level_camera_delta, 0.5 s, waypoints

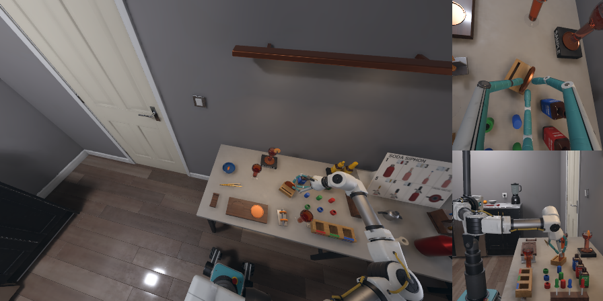R 439 902 428, -37 87 34, 68 1 73, 23, tips 0 -18 199, 16 9 200, -15 9 200. Base. Camera 980, 0 78 62, 100 1 0

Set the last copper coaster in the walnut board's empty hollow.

R497506502500500500497t500502500i498499500m503498500 B500500500
